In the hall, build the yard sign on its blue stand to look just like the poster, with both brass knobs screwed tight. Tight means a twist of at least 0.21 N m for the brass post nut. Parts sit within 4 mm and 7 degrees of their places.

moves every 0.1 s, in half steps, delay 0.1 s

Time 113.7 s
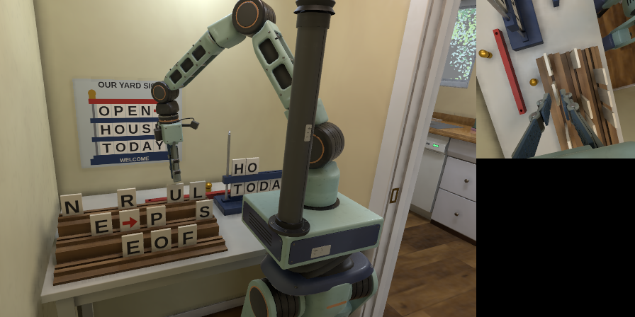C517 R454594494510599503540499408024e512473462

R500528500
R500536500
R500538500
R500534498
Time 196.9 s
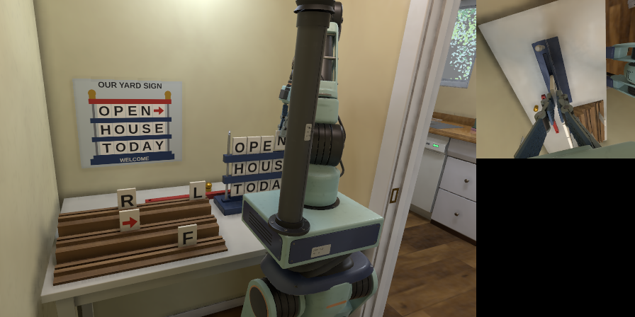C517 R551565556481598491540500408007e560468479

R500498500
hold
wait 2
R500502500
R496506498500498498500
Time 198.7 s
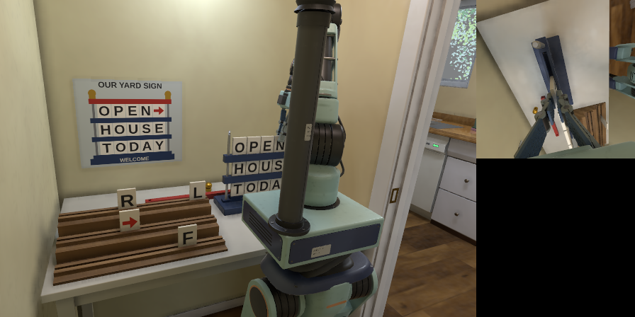C517 R550570556481598492541500409007e559469480

hold
hold
hold
R500500500500500500517
hold
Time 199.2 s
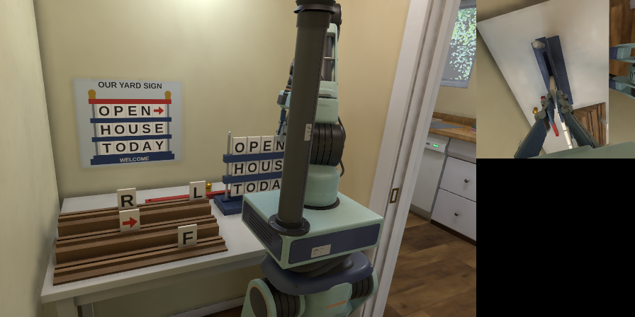C517 R550570556481598492541500409007e559469480

hold
hold
hold
hold
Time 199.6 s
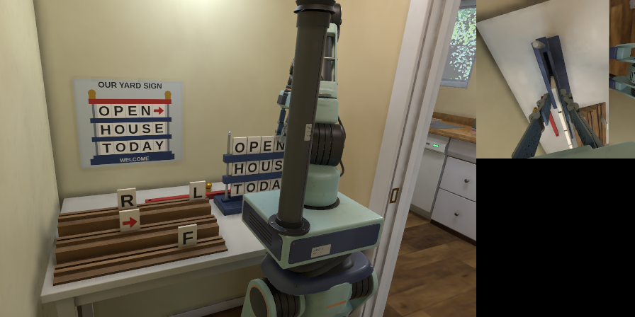C517 R550570556481598492541500409024e559469480

hold
R500498500
R500478500
R498454498
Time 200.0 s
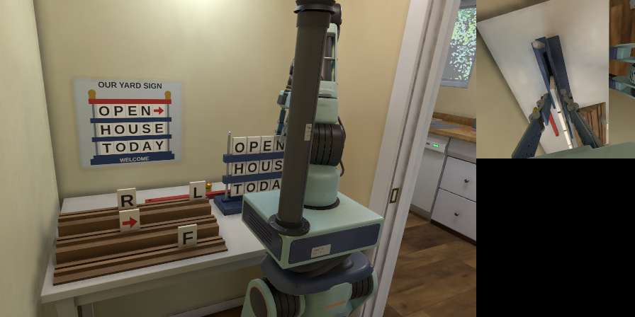C517 R550570556481598491541500409024e559469480

R488426490
R471414477500500498500
R442442454505500486500
R417480433511500474500
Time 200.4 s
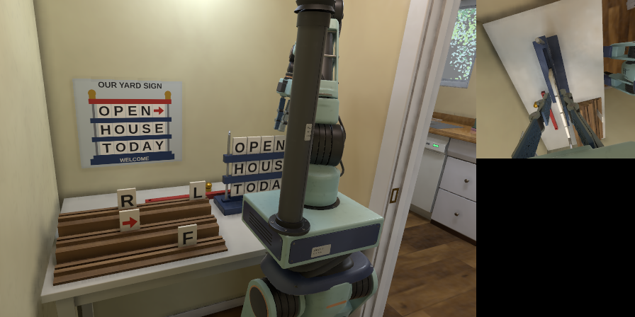C517 R545554552483598493540500408024e556463469

R405504424511500470500
R403512422511500472500
R407516423511500476500
R407516423509500476500
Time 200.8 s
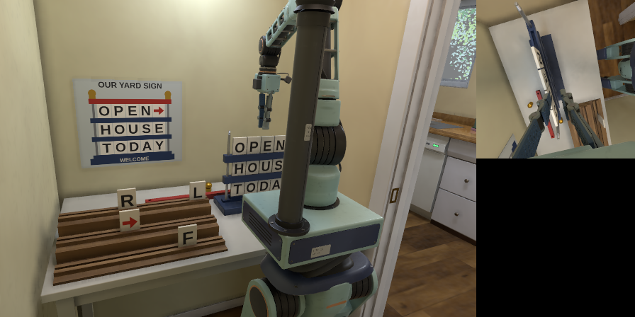C517 R525555535505600502540500408024e549458453

R411518427507500480500
R413526433505500486500
R422532439504502492500
R426536445
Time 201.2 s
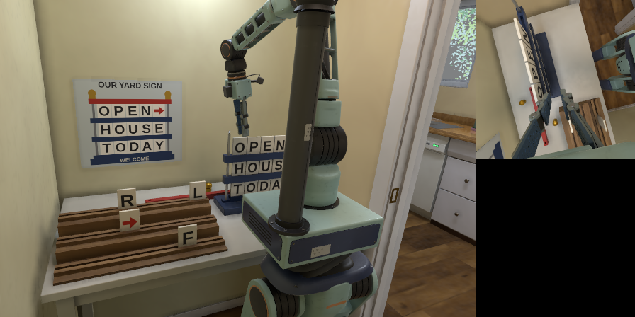C517 R506560519519598508540500408024e544458451

R430536449
R428538447
R430538447
R430538449
